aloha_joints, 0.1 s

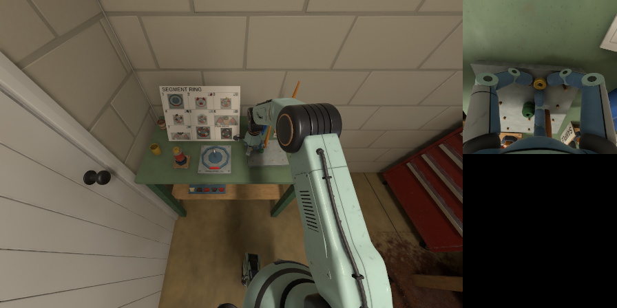R joints -19 54 71 -3 48 33, 572 205 17, 0 0 -100, 98 -22 0, 28, tips 0 -22 132, 18 11 132, -19 11 132. Torso joints 292. Base. Camera 42 222 714, 57 10 -82, 18 -98 0
[-0.332, 0.944, 1.248, -0.049, 0.840, 0.583, 0.19, 0.000, -0.022, 0.132, 0.018, 0.011, 0.132, -0.019, 0.011, 0.132, 0.292, 0.000, 0.000, 0.000]

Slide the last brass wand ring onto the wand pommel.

[-0.332, 0.950, 1.245, -0.049, 0.837, 0.583, 0.20, 0.000, -0.022, 0.132, 0.019, 0.011, 0.132, -0.019, 0.011, 0.132, 0.292, 0.000, 0.000, 0.000]
